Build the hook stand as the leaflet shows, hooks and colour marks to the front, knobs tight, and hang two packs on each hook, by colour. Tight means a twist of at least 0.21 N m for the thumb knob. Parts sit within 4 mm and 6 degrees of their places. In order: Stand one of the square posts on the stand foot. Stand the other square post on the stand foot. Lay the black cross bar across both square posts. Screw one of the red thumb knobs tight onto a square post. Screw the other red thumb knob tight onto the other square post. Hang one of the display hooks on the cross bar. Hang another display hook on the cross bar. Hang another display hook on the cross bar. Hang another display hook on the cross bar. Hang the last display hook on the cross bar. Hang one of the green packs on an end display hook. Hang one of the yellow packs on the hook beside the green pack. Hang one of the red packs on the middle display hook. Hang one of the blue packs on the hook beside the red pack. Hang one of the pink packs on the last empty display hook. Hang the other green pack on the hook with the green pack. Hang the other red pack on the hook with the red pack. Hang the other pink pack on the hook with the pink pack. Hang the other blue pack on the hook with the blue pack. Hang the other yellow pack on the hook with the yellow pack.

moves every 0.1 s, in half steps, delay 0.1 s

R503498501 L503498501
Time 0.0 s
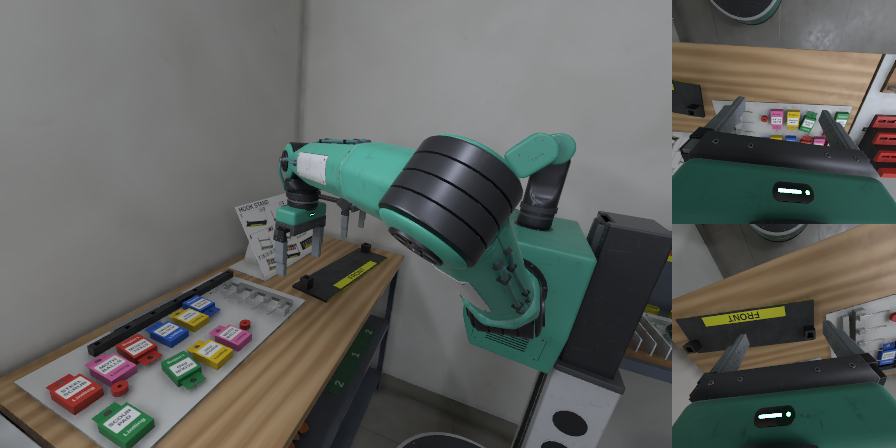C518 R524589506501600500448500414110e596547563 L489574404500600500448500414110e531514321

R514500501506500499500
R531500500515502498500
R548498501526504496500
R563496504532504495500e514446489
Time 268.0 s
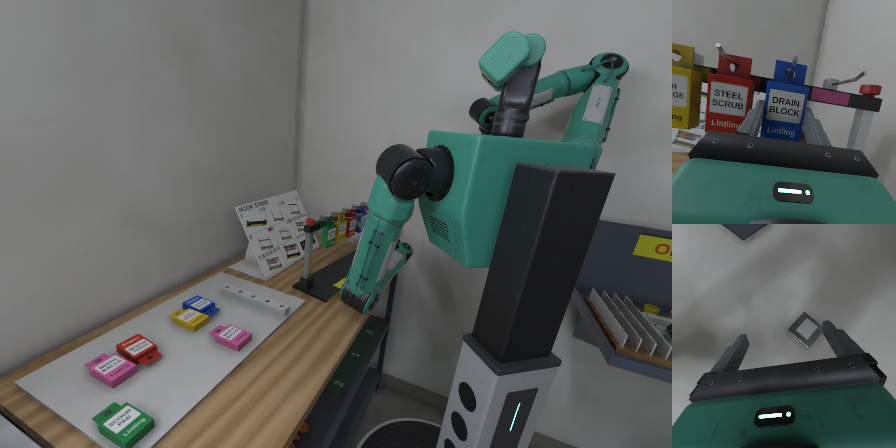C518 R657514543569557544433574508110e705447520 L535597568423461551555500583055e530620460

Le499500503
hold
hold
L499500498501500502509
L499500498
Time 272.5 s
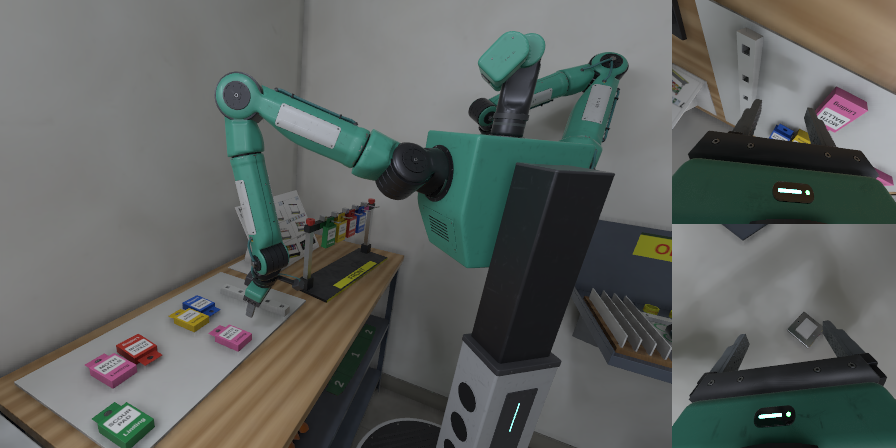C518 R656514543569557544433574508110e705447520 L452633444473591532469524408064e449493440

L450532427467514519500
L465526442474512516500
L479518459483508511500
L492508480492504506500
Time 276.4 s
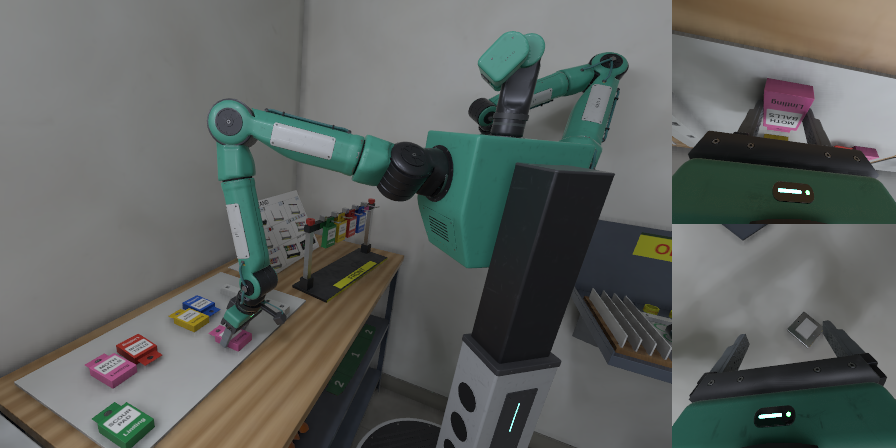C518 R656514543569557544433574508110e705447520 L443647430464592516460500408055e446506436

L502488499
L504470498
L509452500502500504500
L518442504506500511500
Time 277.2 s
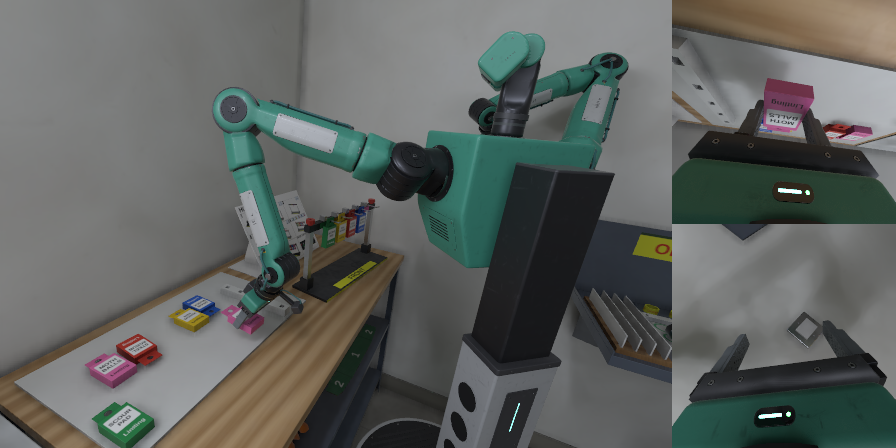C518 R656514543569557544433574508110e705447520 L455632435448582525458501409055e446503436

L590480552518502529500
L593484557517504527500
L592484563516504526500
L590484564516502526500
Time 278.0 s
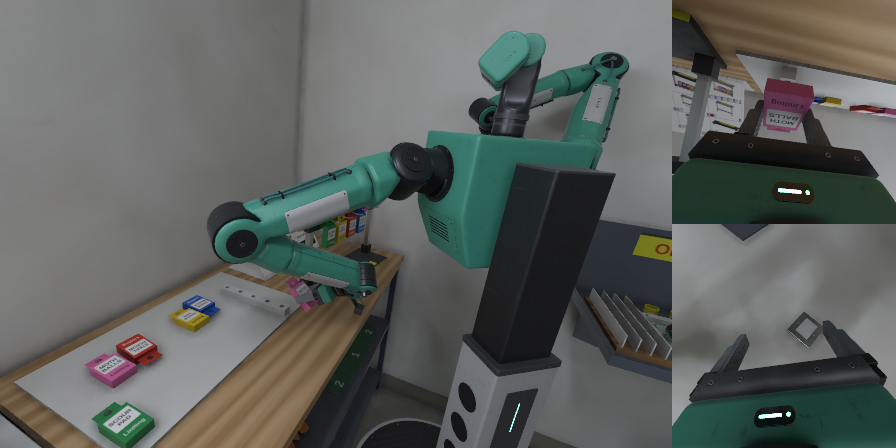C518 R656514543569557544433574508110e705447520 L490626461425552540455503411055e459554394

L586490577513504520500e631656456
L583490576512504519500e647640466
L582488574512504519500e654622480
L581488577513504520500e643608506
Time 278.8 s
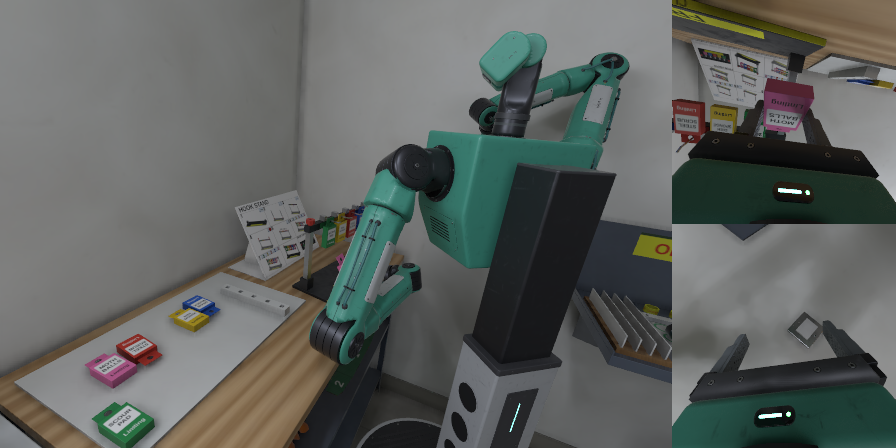C518 R656514543569557544433574508110e705447520 L524621497415522548451503413055e513609394

L569484584511504517500e565548585
L570482585511504517500e561540590
L566480587512504519500e557532592
L563478589510502519500e554524594
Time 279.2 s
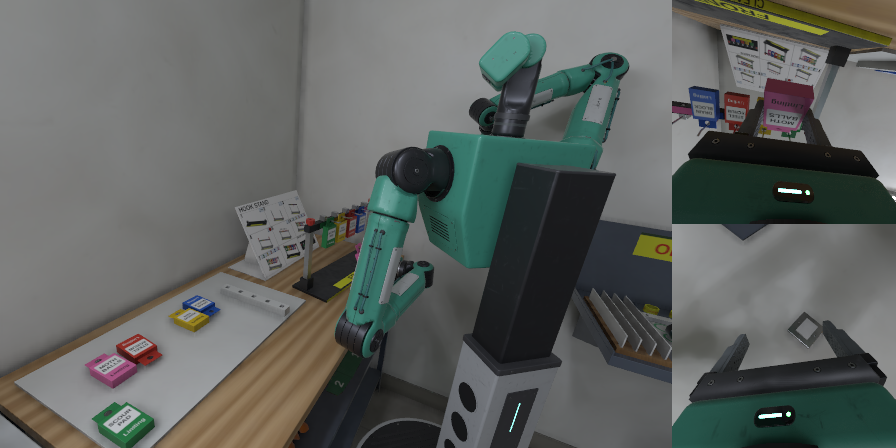C518 R657514543569557544433574508110e705447520 L539618516414506551449503414055e527620413

L557476592509502518500e548518597
L554472594511504517500e544512597
L549470594512504519500e539504595
L546466596510504519500e536498599
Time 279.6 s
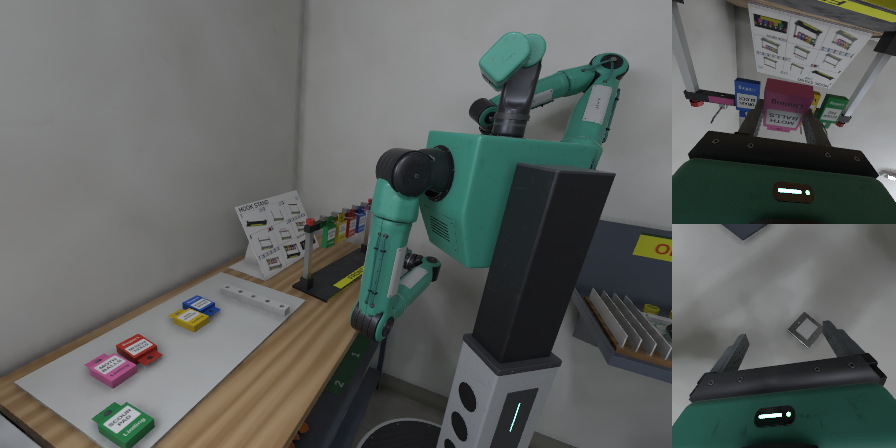C518 R657514543569557544433574508110e705447520 L552612540416487552447502415055e540624439

L539462595510504519500e529492598
L532456596512502519500e523486599
L524452593512502519500e516482595
L515452589509504518500e510478587
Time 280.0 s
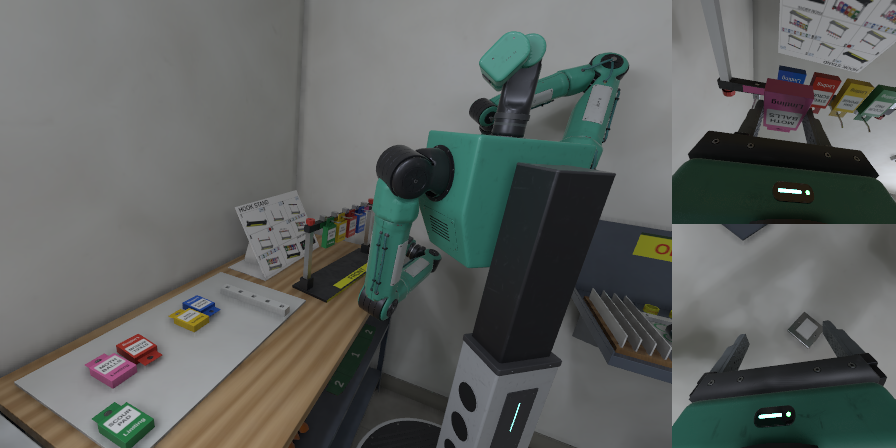C518 R657514543569557544433574508110e705447520 L559603562419470551446501416055e545621461

L507458573508504516500
L502466551506502511500
L499480528503502505500
hold
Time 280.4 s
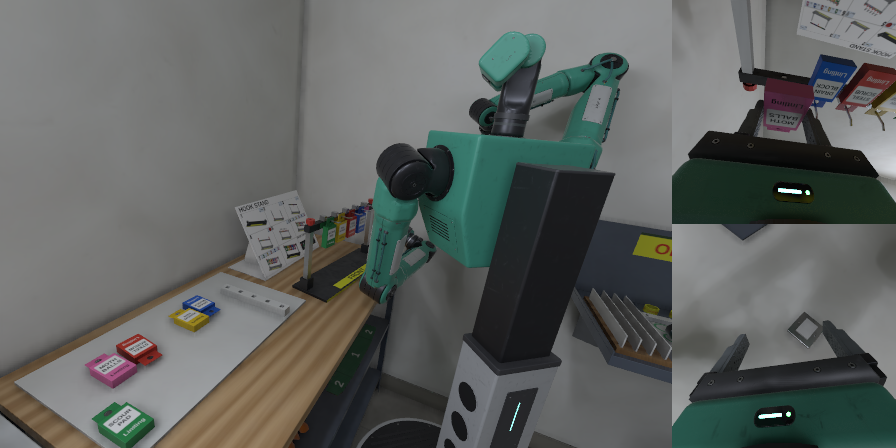C518 R657514543569557544433574508110e705447520 L560596574423461551445499417055e546618472

hold
L498498496
hold
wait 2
L495498496
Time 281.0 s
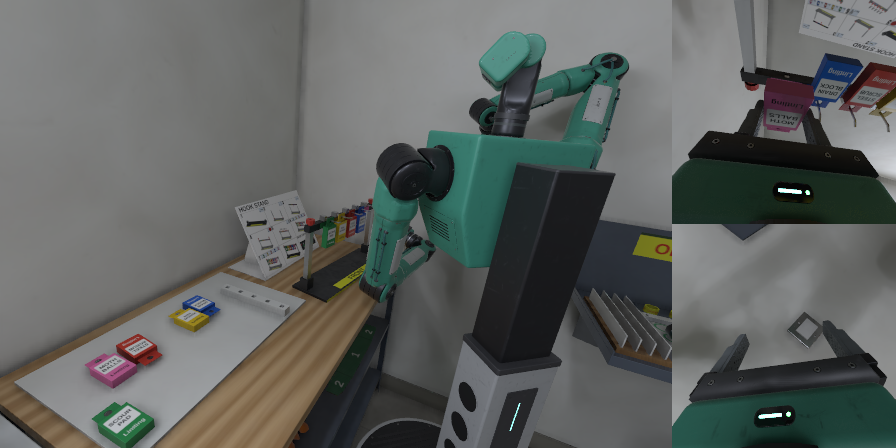C518 R657514543569557544433574508110e705447520 L560595575424461551444499417055e545618472

hold
L496500497
hold
hold
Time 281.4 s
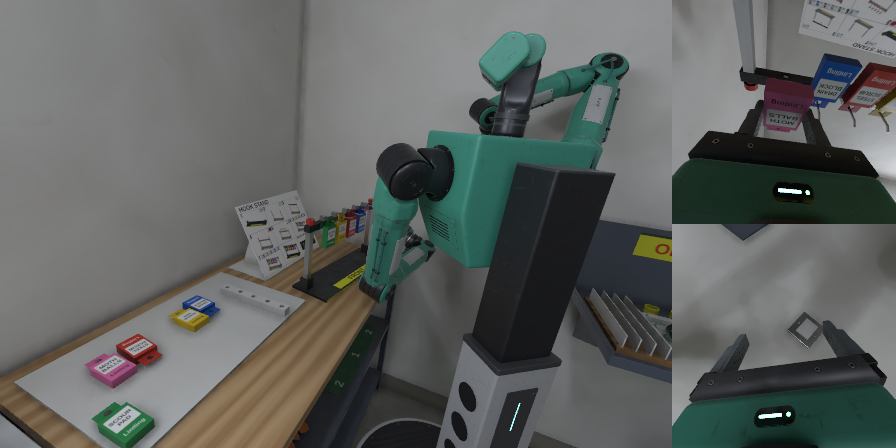C518 R657514543569557544433574508110e705447520 L560596574424461551444499417055e545618472

L488494504503500501500
L478492509
L475496513503498501500
L477500512
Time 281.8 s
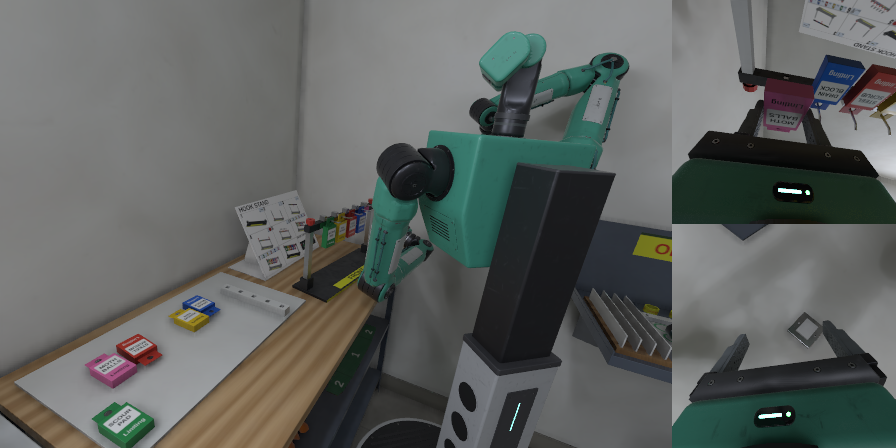C518 R657514543569557544433574508110e705447520 L558595576424460551444500417055e544618473

L479502511
L478504509
L476506510
L475504513e484494513
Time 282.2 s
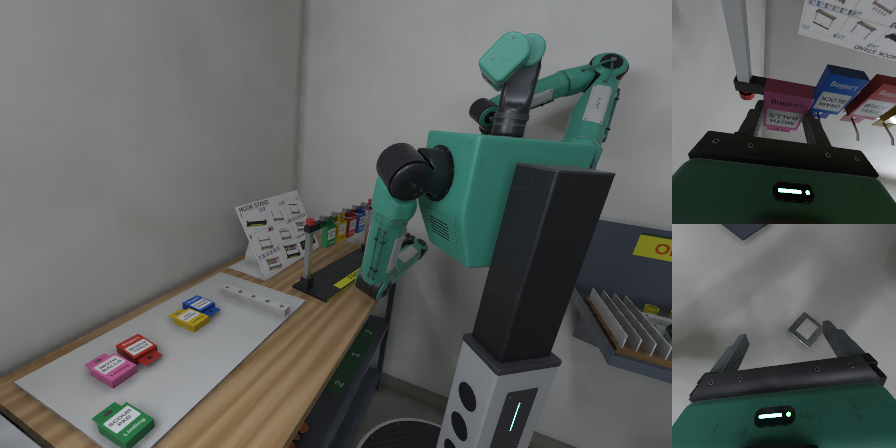C518 R657514543569557544433574508110e705447520 L552596579423460550445500416055e541617474

L476502515
L474500516
L475502513
L481502510
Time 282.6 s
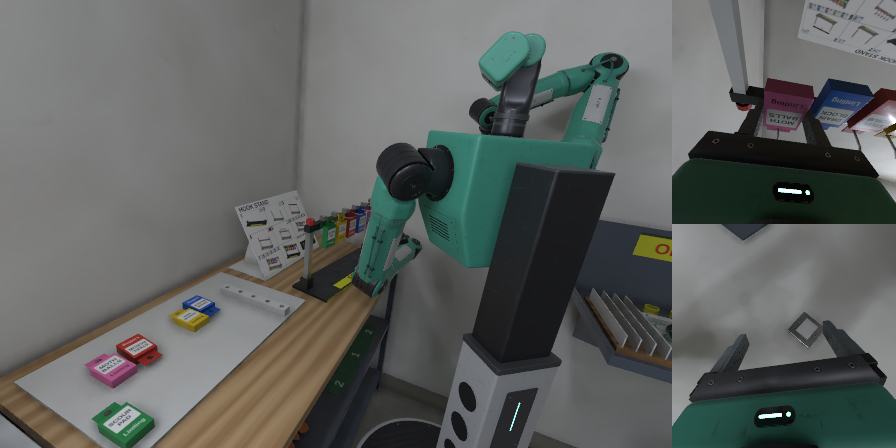C518 R657514543569557544433574508110e705447520 L548597582423460550445500416055e539616476

hold
hold
L498500496
hold
L498498496500500500510
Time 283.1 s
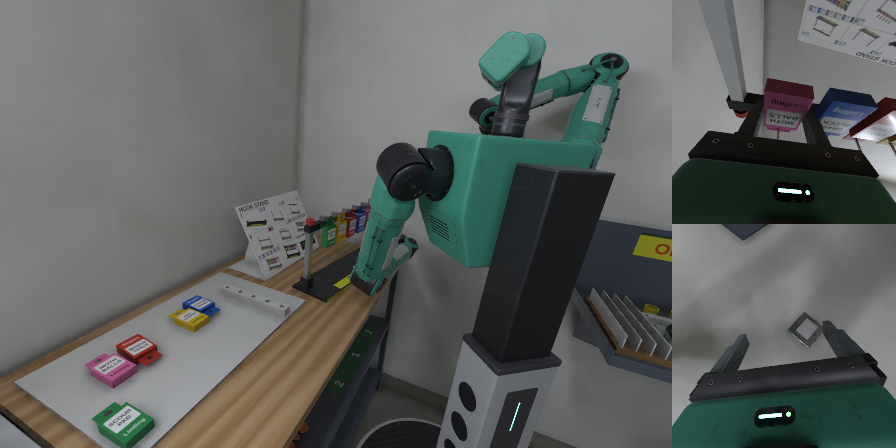C518 R657514543569557544433574508110e705447520 L545597584423460550445500416055e538616477

hold
L499498498
hold
L503498496
L513498486
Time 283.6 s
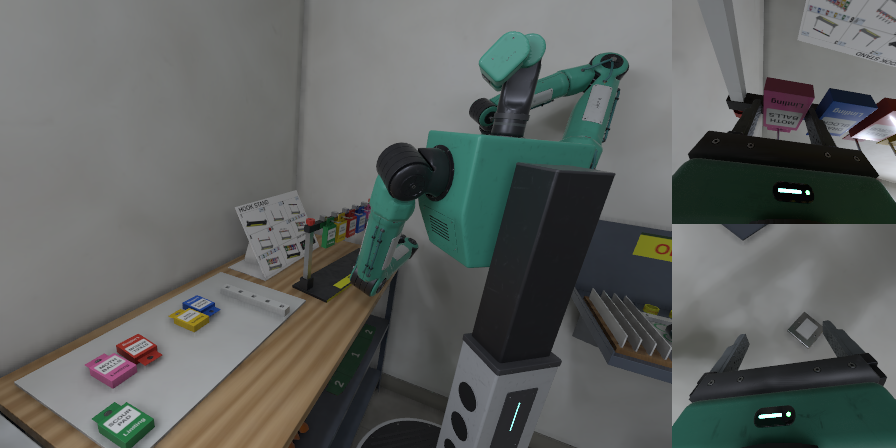C518 R657514543569557544433574508110e705447520 L545598584423460550445500416065e538616477

L529498473
L541500458498502501500
L545504445495502503500e507514467
L528510424488506507500e481520442
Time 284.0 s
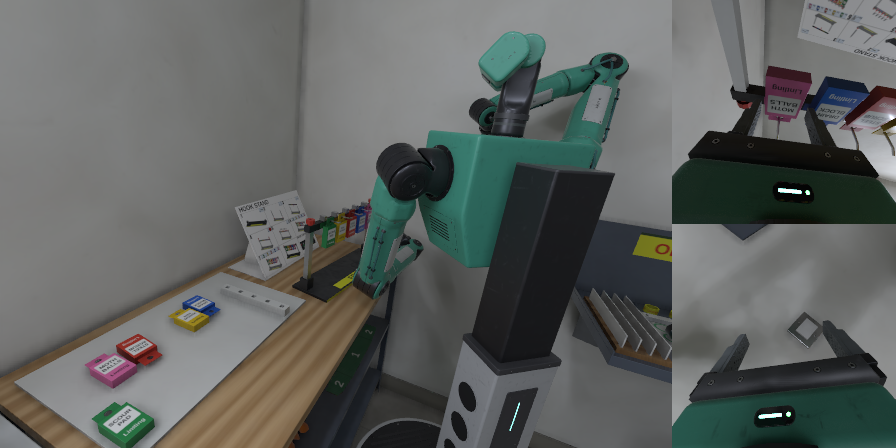C518 R657514543569557544433574508110e705447520 L553598578424460552444499417065e541618472

L504516410481510512500e453524414
L489522402476512515500e436520400
L483522398473512517500e430512397
L477518399473512517500e425502395
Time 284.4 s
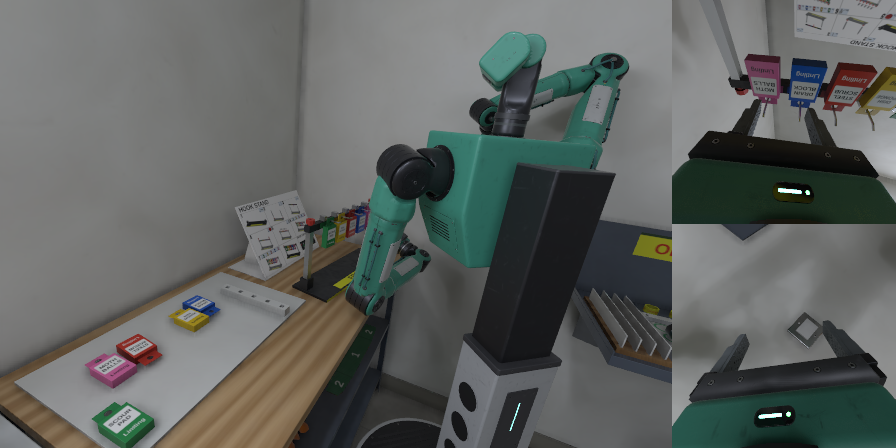C518 R657514543569557544433574508110e705447520 L555601561430463561440484422065e533622456

L473518401473512517500e421492397
L469518403473512517500e417480401
L462516402473512517500
L457514405473514517500
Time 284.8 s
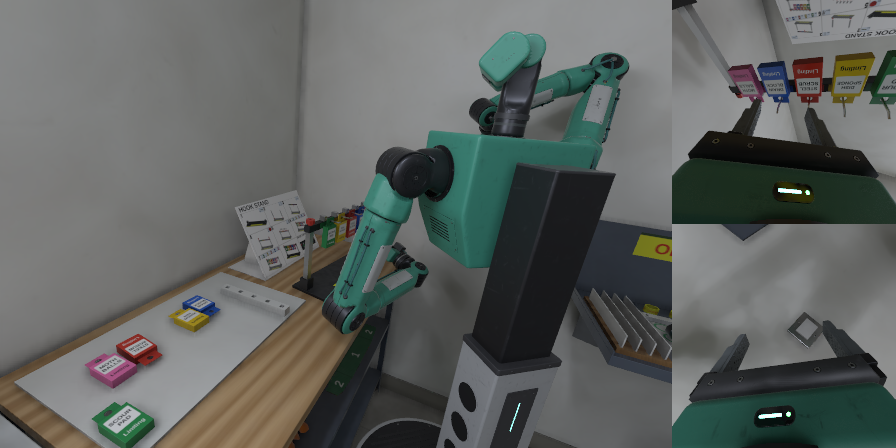C518 R657514543569557544433574508110e705447520 L549606537442471577436458436065e511618427

L455512406473514517500
L452510408474512518500e403432422
L448510410474512518500e401420432
L443510413473512517500e399408438
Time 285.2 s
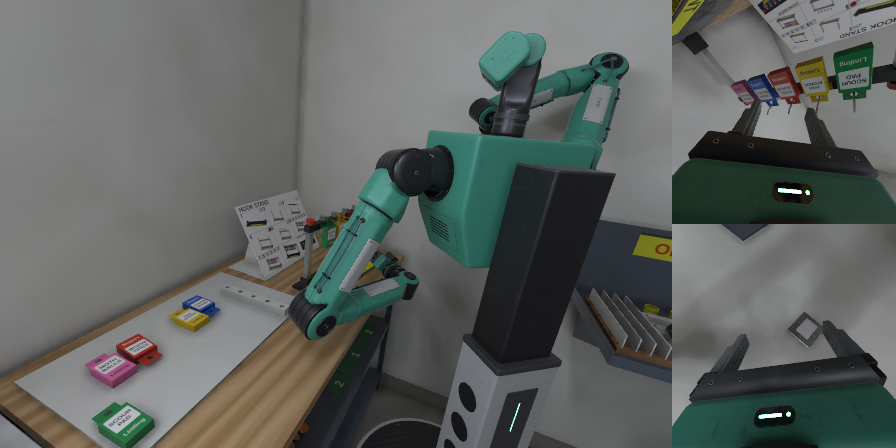C518 R656514543569557544433574508110e705447520 L539609516454483587437437454065e490603408

L442510415473512517500
L438508417473512517500
L436506416473512517500
L434506417473512517500
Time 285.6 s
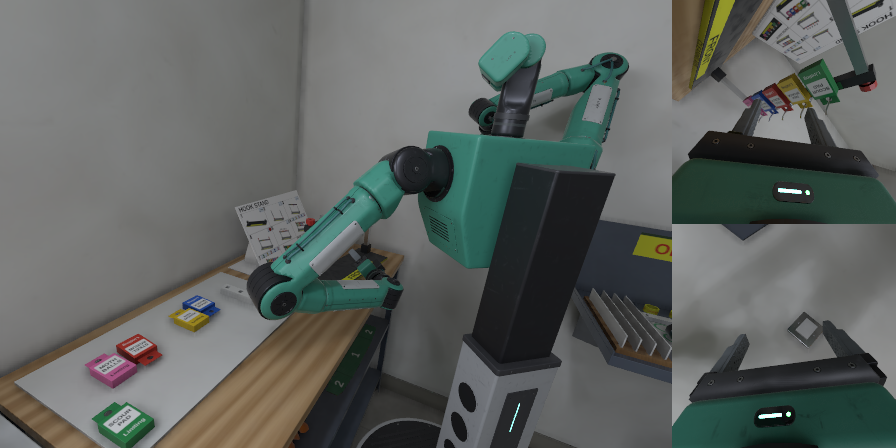C518 R656514543569557544433574508110e705448520 L526611497465498594441422476065e469578398

L433508420473512517500
L431508421473512517500
L429506420473512517500
L427506421473512517500
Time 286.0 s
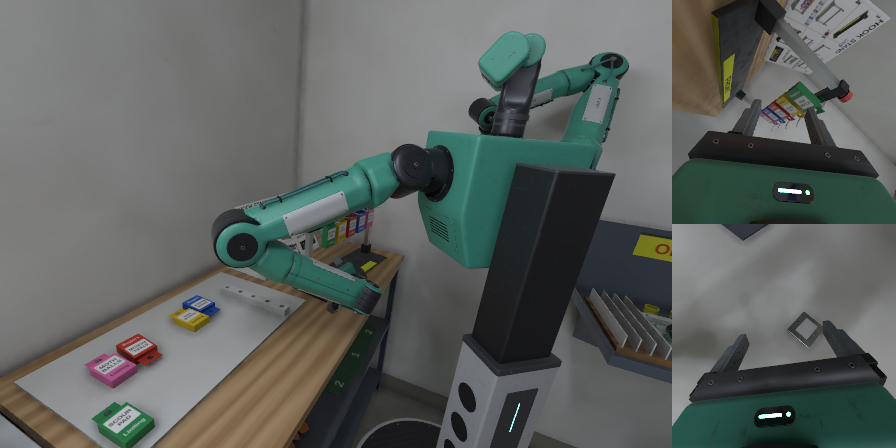C518 R656514543569557544433574508110e705448520 L511613479474515595450413500065e454547401

L426508424471512518500
L426508424473512517500
L425508422473512517500
L422508421473512517500
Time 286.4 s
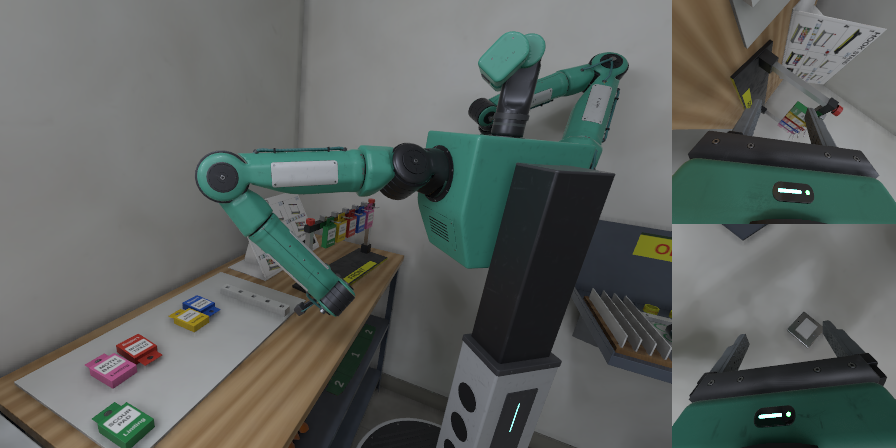C518 R656514543569557544433574508110e705448520 L495615462480533592462411524065e447522414

L423508423471512518500
L423510423472512519500
L422512421474512518500
L422512421473512517500
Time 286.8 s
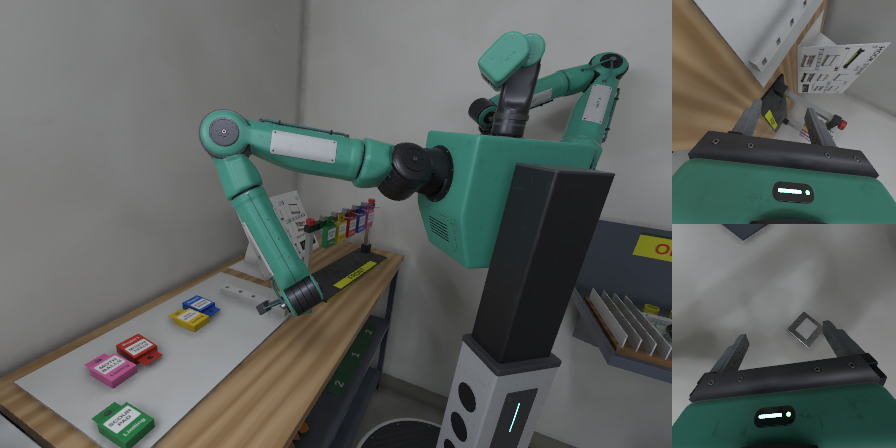C518 R656514543569557544433574508110e705448520 L481617447484548586475414544065e446512423

L422512421471514518500
L424512420471514518500
L424514420471512518500
L424516420469512518500
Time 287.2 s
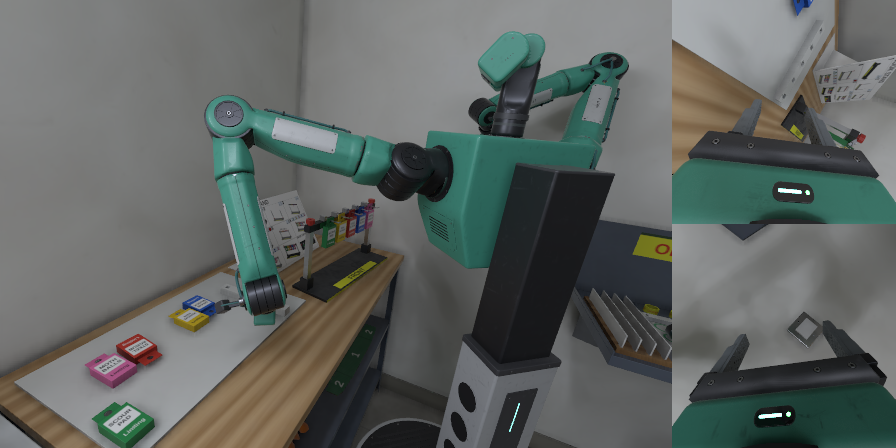C518 R656514543569557544433574508110e705448520 L462620427486566574492425566065e446505430

L425516417469512518500
L427518416471512518500
L428520414469514518500
L429520416469514518500
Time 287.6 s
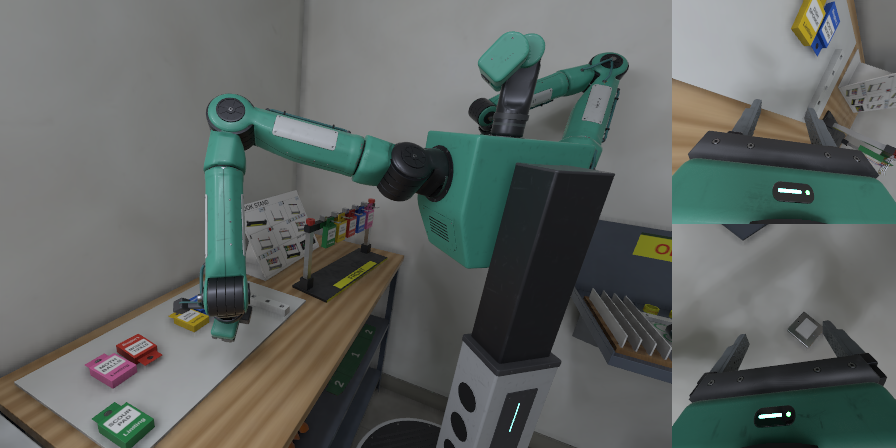C518 R656514543569557544433574508110e705448520 L445624409483579559508442581065e446506431

L429522413469514518500
L433526411469512518500
L435526410470512520500e499518469
L437530409470514520500
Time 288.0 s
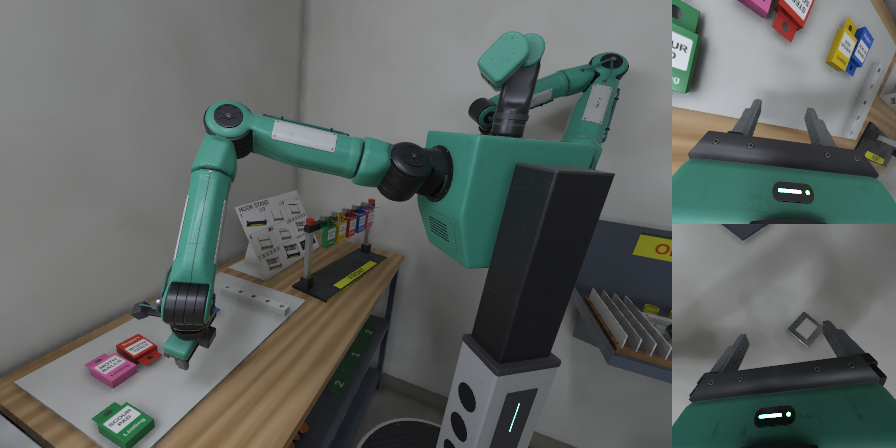C518 R656514543569557544433574508110e705448520 L430629389478589541524464590065e446510426

L440532407469514518500
L446532411469512518500
L454530420471512518500
L466524439478508514500
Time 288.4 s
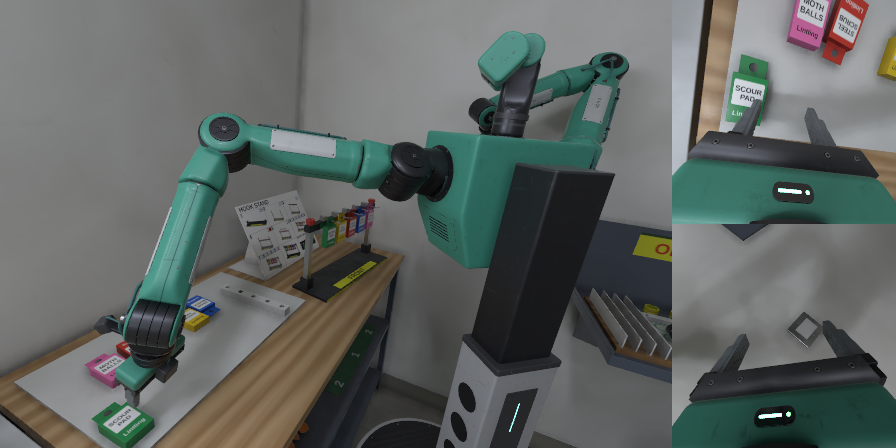C518 R656514543569557544433574508110e705448520 L417636370469592523537489592065e446517418

L478516457487506509500
L491508478494502505500
L501502493496500502500
hold
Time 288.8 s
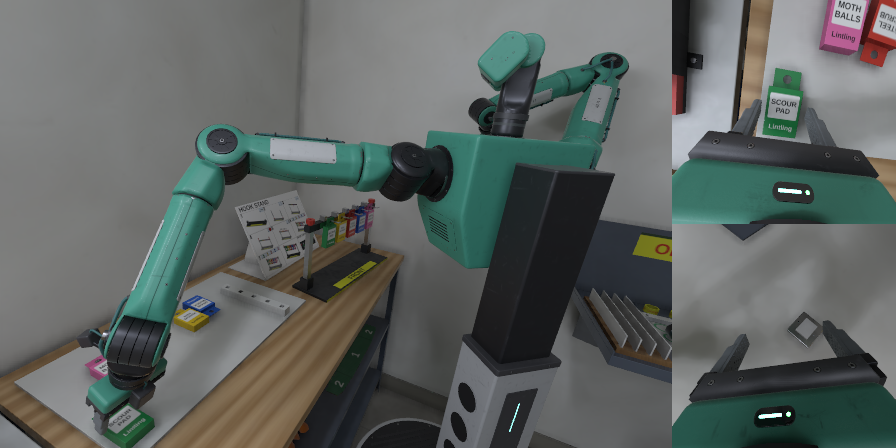C518 R656514543569557544433574508110e705448520 L413640362465592516540500591065e447520415

hold
hold
hold
L504498498
L506498499
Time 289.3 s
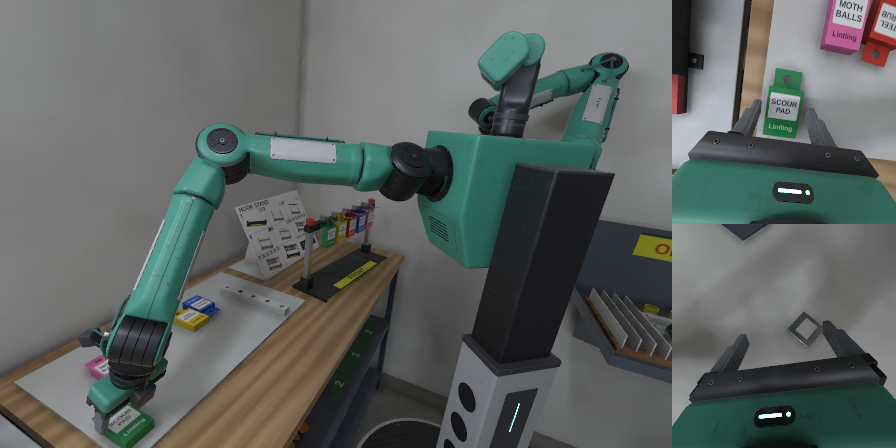C518 R656514543569557544433574508110e705448520 L413639362465593515540500591065e447520415

hold
hold
hold
L502500499
L504504498
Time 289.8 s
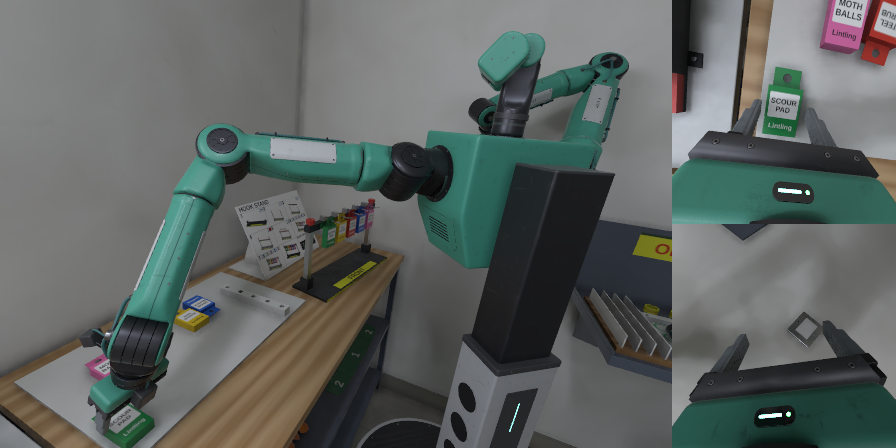C518 R656514543569557544433574508110e705448520 L413639362465593515540500591065e447520415

L504508498
L503508496501500502500
L503506496
L504508498
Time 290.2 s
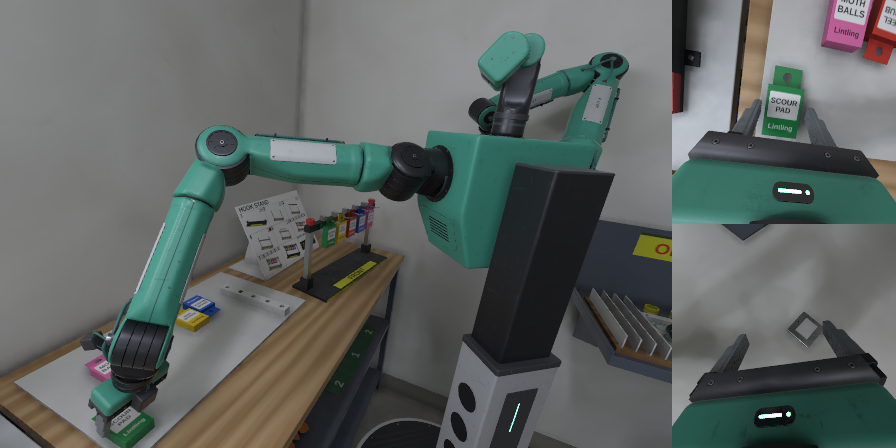C518 R656514543569557544433574508110e705448520 L414641362465592516540500591065e447521414

L504508498
L504508498
L502508499
L502506499
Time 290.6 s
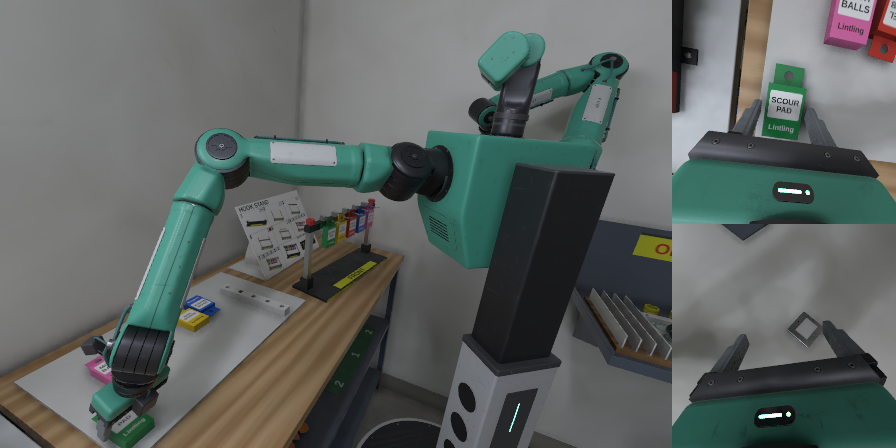C518 R656514543569557544433574508110e705448520 L414644362465592516540500591065e447523413

L502506499
L502508499
L502508499
L504508498
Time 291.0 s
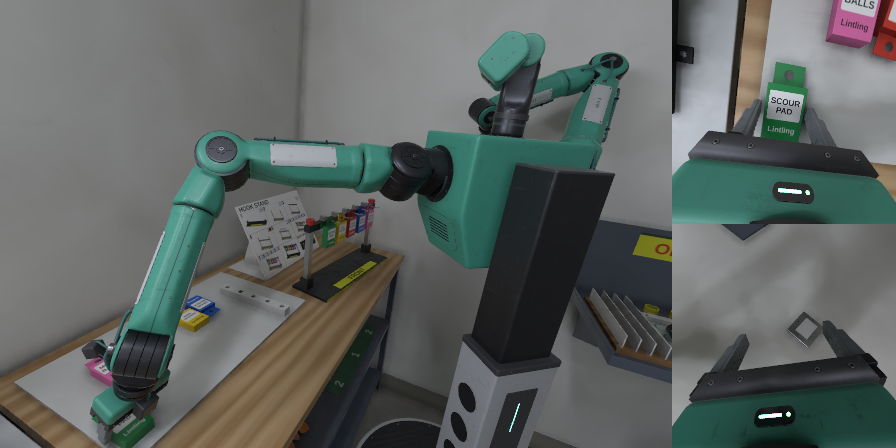C518 R656514543569557544433574508110e705448520 L414646362465592516540500591065e447524412

L504506498
hold
hold
hold
